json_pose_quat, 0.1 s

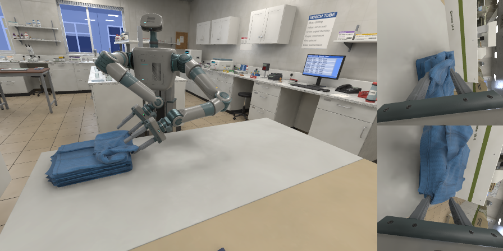R 552 -19 106, 46 -65 -60, 35 -49 80, 58. L 717 111 111, 51 -73 -46, 27 -38 89, 63. Base. Camera 1440 510 555, -91 -15 -38, -18 98 4
{"right": {"position": [0.552, -0.019, 0.106], "rotation": [0.426, 0.852, 0.273, 0.135], "gripper": 0.058}, "left": {"position": [0.717, 0.111, 0.111], "rotation": [0.495, 0.815, 0.259, 0.156], "gripper": 0.063}, "base": [0.000, 0.000, 0.000]}

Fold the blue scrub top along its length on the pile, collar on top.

{"right": {"position": [0.551, -0.019, 0.105], "rotation": [0.426, 0.852, 0.273, 0.134], "gripper": 0.051}, "left": {"rotation": [0.495, 0.814, 0.259, 0.155], "gripper": 0.056}, "base": [0.000, 0.000, 0.001]}
